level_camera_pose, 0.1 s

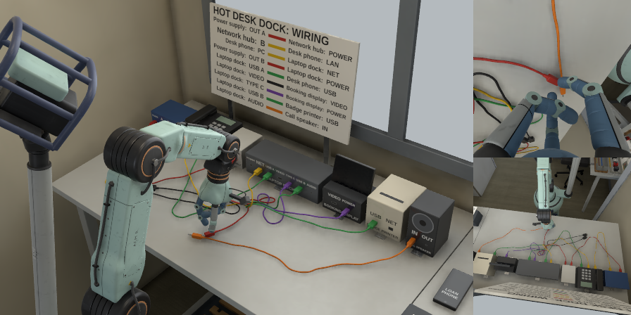R -146 1138 1284, -19 98 -11, -83 -22 -51, 28, tips 0 29 102, 17 9 147, -16 9 146. Base. Camera 1179, -4 58 81, 100 7 0
R463785571481598489417478449028t500500500i500500500m500500500 B500500500

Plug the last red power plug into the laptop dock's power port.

R464785571481598489416478451029t500500501i500500499
